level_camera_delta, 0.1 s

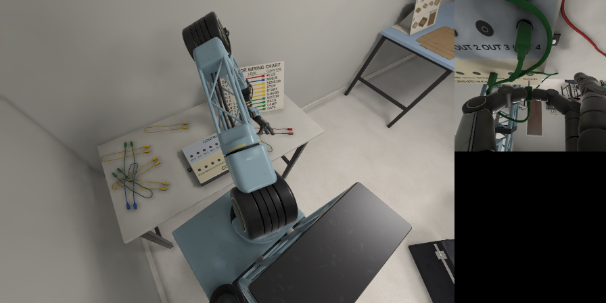R 162 886 653, 30 72 -63, 90 0 44, 7, tips 0 -18 158, 30 94 177, 0 12 160, -30 94 177. Base. Head -37 58. Camera 970, 0 85 53, 100 0 0

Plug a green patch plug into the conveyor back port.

R501506499500500500493t500507497i500500501m500488493r500500500 B500500500
